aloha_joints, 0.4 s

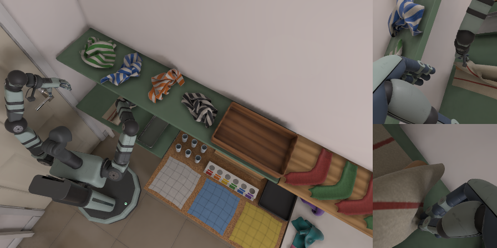R joints 139 14 38 92 50 -9 -2, 597 -168 32, 0 1 -100, 96 -28 0, 0, tips 14 33 106, 18 42 105, 7 42 106, -10 38 102. L joints 170 13 38 43 -45 -104 22, 348 104 462, 6 5 -100, -66 76 0, 81, tips 13 10 103, 18 -89 104, 3 -90 105, -11 -90 102. Torso joints 437. Base. Camera -144 -602 1431, 42 3 -91, 19 -98 6
[2.971, 0.235, 0.670, 0.749, -0.790, -1.809, 0.389, 1.00, 0.013, 0.010, 0.103, 0.018, -0.089, 0.104, 0.003, -0.090, 0.105, -0.011, -0.090, 0.102, 2.420, 0.250, 0.667, 1.597, 0.876, -0.151, -0.030, 0.00, 0.014, 0.033, 0.106, 0.018, 0.042, 0.105, 0.007, 0.042, 0.106, -0.010, 0.038, 0.102, 0.437, 0.000, 0.000, 0.000]

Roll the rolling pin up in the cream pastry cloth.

[2.972, 0.235, 0.670, 0.750, -0.791, -1.808, 0.389, 1.00, 0.013, 0.010, 0.103, 0.018, -0.089, 0.104, 0.003, -0.090, 0.105, -0.011, -0.090, 0.102, 2.468, 0.254, 0.666, 1.575, 0.855, -0.159, -0.090, 0.00, 0.017, 0.067, 0.087, 0.015, 0.022, 0.096, 0.004, 0.032, 0.100, -0.010, 0.039, 0.102, 0.437, 0.000, 0.000, 0.000]
